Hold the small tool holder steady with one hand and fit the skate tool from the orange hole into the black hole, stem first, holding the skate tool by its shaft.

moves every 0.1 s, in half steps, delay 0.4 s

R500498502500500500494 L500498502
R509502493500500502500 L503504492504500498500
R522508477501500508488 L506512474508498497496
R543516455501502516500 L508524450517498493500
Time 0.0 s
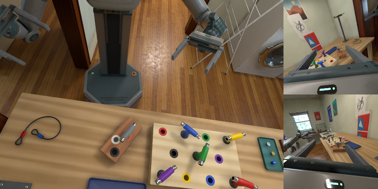C560 R430606347591507459459532415128e369668427 L564615351443507418422525557128e618646481

R565526436502502522488 L509538426527496490496
R582534426504502526500 L504548410533496486500
R590540422504502530488e516478395 L499554404535494484500
R594542425504502530500 L489556405535494482500
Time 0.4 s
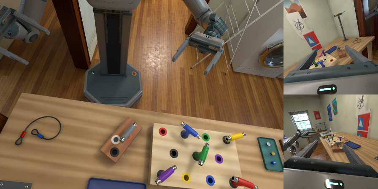C560 R432607344591509459458531415109e369667425 L564616348443510418422524557124e619645479

R597544427502504530488 L476558410535494482494
R599546431502504530500 L462558419537494483500
R599550435504504532488 L445558426537494485500
R599552439504502532500 L432556437537494485500
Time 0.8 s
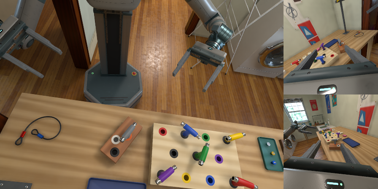C560 R448614330588526459453526416085e370663407 L564625331447531421422518560120e629639457

R600554441504502532488e577482409 L420554448537494485494
R600558443504502530500e584484418 L411552462535494482500
R600560445504502530500e590486424 L406550473535494482500
R600562449502502530500 L401550485535494482500
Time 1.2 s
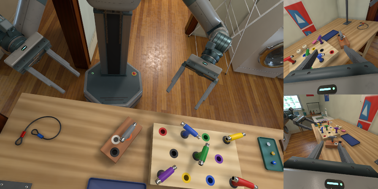C560 R462621320582539458448519417062e376661394 L558634319452549427422513561114e627639439

R600564451502504532500 L400550495537494485500
R593566457502504530500 L404548501535496484500
R583564462502502528500 L413544508531496486500
R566556471502502522500 L429538511527496488500
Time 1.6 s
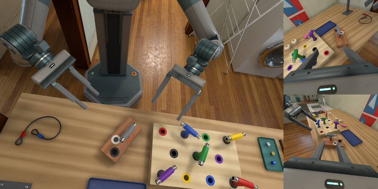C560 R479631310573554459445512417050e389658380 L544644312459567438420507560108e617642415

R552546480503502518500 L443534512521498491500e439508450
R535532488501502512500 L463522509515498493500e456508469
L479512507
hold
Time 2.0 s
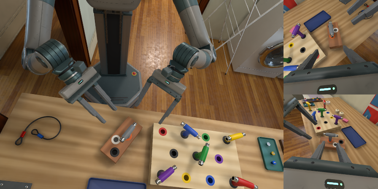C560 R494642303563566459443503418050e403655371 L529652312467581451419502559108e603643396

R502502502 L496500502
R500500502
hold
hold
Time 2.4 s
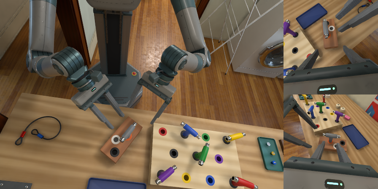C560 R500648300558571459442500419050e409654368 L523656313470586458418500558108e595644390

hold
R498496504 L500496504
hold
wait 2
R500500500 L496502500
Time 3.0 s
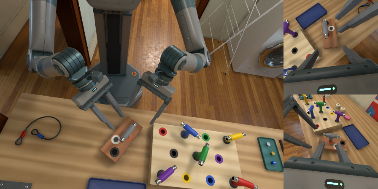C560 R500648300558571459442500419050e410654368 L523656313470586458418500558108e595644390

R513516491 L489520491
R528536480 L481544481
R542552471 L474564470
R546560467 L472574466
R546556469e540510505 L474568468
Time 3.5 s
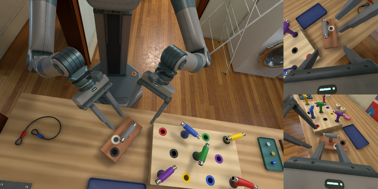C560 R500648300558571459442500419050e409654368 L523656313470586458418500558108e595644390

R538548473e536508505 L480554476
R531536480 L485534485
R521524485 L491518491498500500460
R513514493 L494508498498500500460
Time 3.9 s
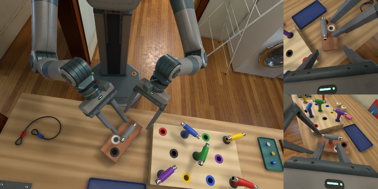C560 R507657295558571459442500419050e415656369 L519667308470586458418500558108e590648390

R506508496 L498504500500500500460
L498502502500500500460
R500500500 L498502502500500500490
L498502502500500500490
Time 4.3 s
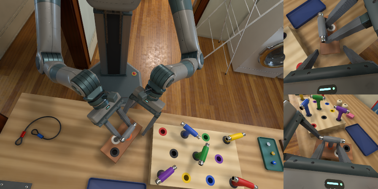C560 R512662292558571459442500419050e418657370 L517673305470586458418500558103e588650391

R500498500500500500460 L498502502500500500490
R500498502500500500460
R498498502500500500460
R498498502500500500479
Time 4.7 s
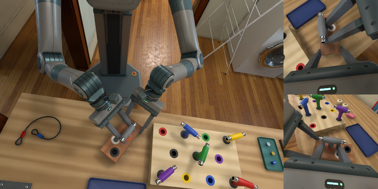C560 R513664291558571459442500419050e419657370 L516673305470586458418500558080e588650391

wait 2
R498484502
R498468502
R498448502
R500436502
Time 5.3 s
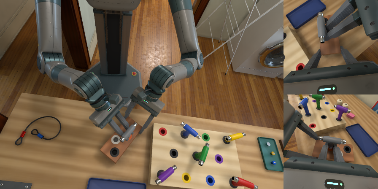C560 R513664291558571459442500419021e419657370 L516673305470586458418500558080e588650391

R498436502
R494444496 L500502502
R482460477
R465472453e490474475
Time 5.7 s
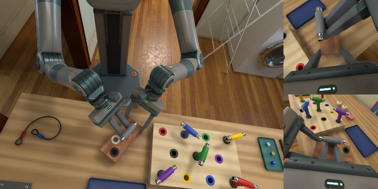C560 R513659291557571459442500419021e419655368 L516673305470586458419500558080e588650391

R449484432e482472475
R441494424
R449502434
R463510451
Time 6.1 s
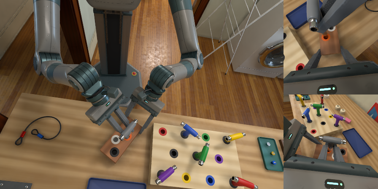C560 R510650288557571459442500419021e419650362 L516673305470586458419500558080e588650391

R480510474
R491510489
hold
hold
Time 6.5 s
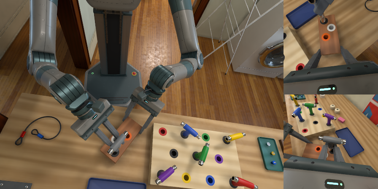C560 R503650277558571459442500419021e416646360 L516673305470586458419500558080e588650391

hold
hold
R498500502
R498504502498500498500
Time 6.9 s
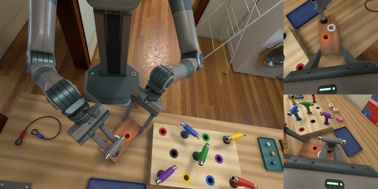C560 R501652275557571459442500419021e415646359 L516673305470586458419500558080e588650391

R498508502496500498500
R498510502
R498512502
R498514504
R500514504
R500512502
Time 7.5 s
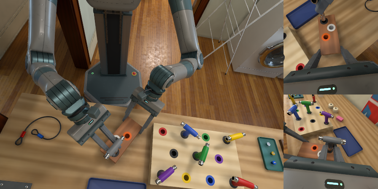C560 R501653275558570458442500419021e414647360 L516673305470586458419500558080e588650391

R500512502
R498512502
R498512502
R498512502
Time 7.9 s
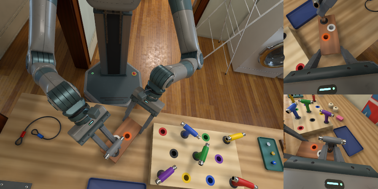C560 R501656275558570458442499419021e414648362 L516673305470586458419500558080e588650391

R500512502
R500512502
R500512502
R500512502
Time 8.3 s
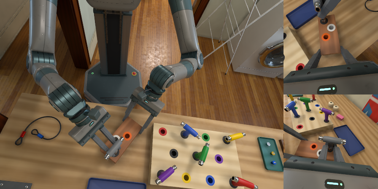C560 R501658275558570458442499419021e413649363 L516673305470586458419500558080e588650391

R498512502
R498512502
R498512502
R500512502
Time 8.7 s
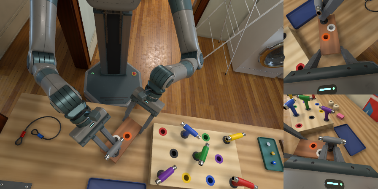C560 R501661275558570458442499419021e413650363 L516673305470586458419500558080e588650391

R500512502
R500508502
hold
hold
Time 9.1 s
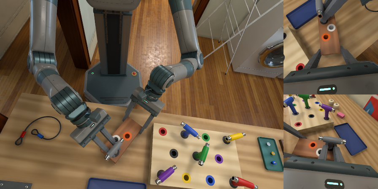C560 R501663275558570458442499419021e413651364 L516673305470586458419500558080e588650391

R498502502502500500527
R498498502 L500502502500500500528
R498496502
R496488504
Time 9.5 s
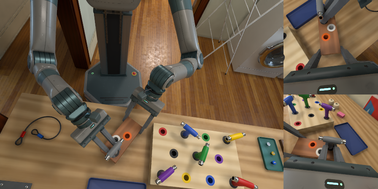C560 R501664275558569457442499419021e413651365 L516673305470586458418500558080e588650391

R487480511e496500502
R476470520e488500503 L500494504
R462454529e474498504 L503484508
R449440538e460494501 L509470517
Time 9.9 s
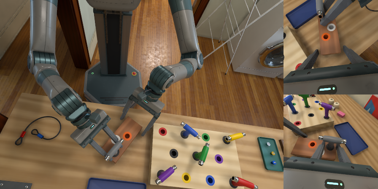C560 R501664275558570458442500419048e413651364 L516674305470586458418500558108e588650391

R441426546e450490500 L518442529
R434422549e446488498 L525420540
R438422550e450484496 L533402546
R443430544e456484497 L535400549
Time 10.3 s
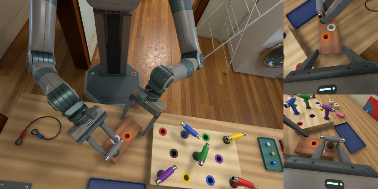C560 R497659278558569458442500419048e409651365 L517672305470586458418500558108e589649391

R453444537 L531412544
R466456528 L524432536
R479472517 L514456523
hold
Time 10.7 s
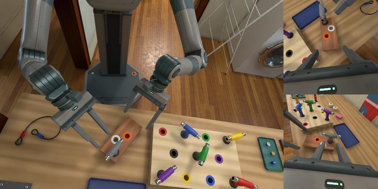C560 R487648285558569458441500419048e402650365 L520662310470585457418500558108e593646390

hold
hold
hold
hold
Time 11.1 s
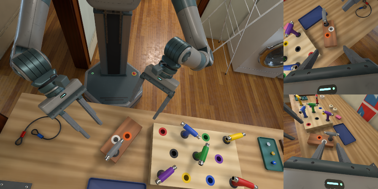C560 R481640289558569458442500419048e397648365 L525650316470585457418500558108e598642389

hold
hold
hold
hold
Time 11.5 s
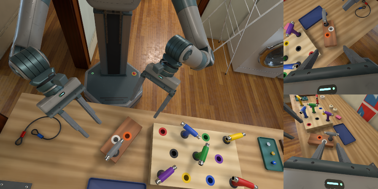C560 R481639290558570458442500419048e397647365 L525649317470586458418500558108e598641389

hold
hold
hold
hold
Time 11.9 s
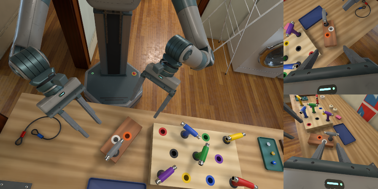C560 R481639290558570458442500419048e397647365 L525649317470586458418500558108e598641389

hold
hold
hold
hold
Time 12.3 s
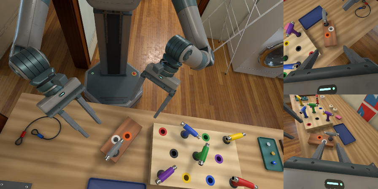C560 R481639290558570458442500419048e397647365 L525649317470586458418500558108e598641389

done
